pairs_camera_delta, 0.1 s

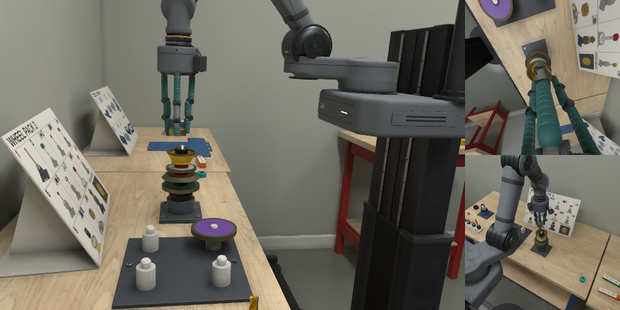R -140 -67 965, -5 97 23, -81 9 -58, 39. Base. Camera 403, 4 -97 -23

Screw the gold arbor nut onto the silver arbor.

position x=+8 y=+9 z=+19 rotation rx=+0.7 ry=-5.8 rz=-1.6 grip=-13 | base forward=+0 left=+0 turn_left=+0.0
